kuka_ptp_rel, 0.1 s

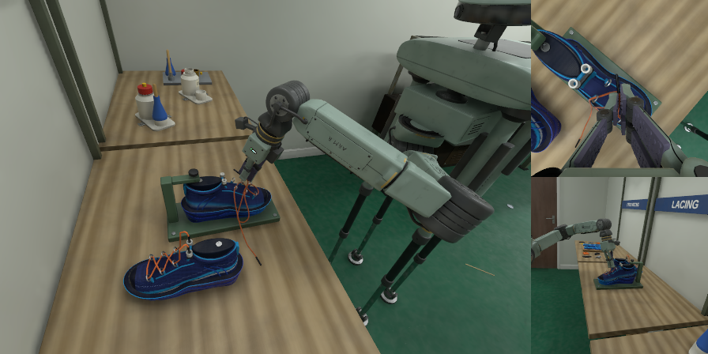R joints -48 104 70 106 72 85 -2, 712 -128 143, 19 -29 -94, -87 -49 -2, 2. Torso joints 602. Base. Camera 960 340 577, -43 -64 -64, -87 48 10

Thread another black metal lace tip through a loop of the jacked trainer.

PTP_REL {A1 -0.13, A2 2.00, A3 0.94, A4 1.07, A5 0.14, A6 0.15, A7 -6.84}
GRIP(0.0)
